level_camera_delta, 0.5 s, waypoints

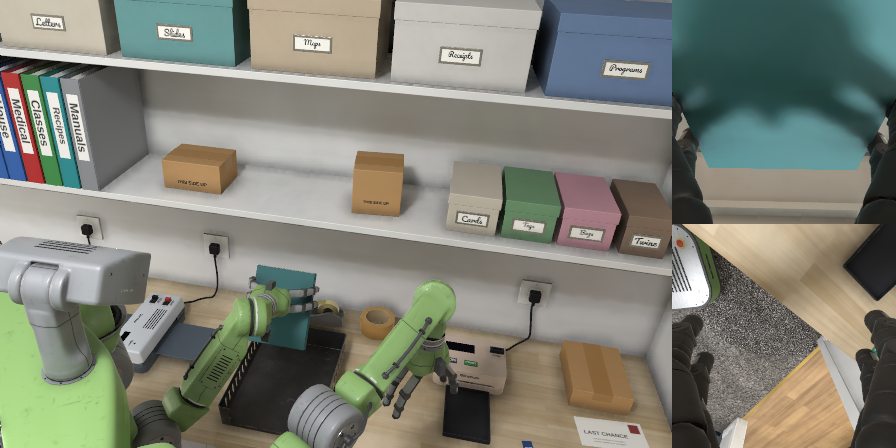R 211 908 878, 1 100 3, 88 -2 47, 126, tips 18 -74 147, 18 74 147, -18 74 147, -18 -74 147. L -102 856 1159, 21 39 90, -97 0 22, 126, tips 19 81 142, 18 -81 142, -18 -81 142, -18 81 142. Camera 1151, 2 49 87, 100 -3 0

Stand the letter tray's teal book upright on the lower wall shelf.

R500500500500500500500 L493397495541500491500t500474508i500538509m500537509r500460509
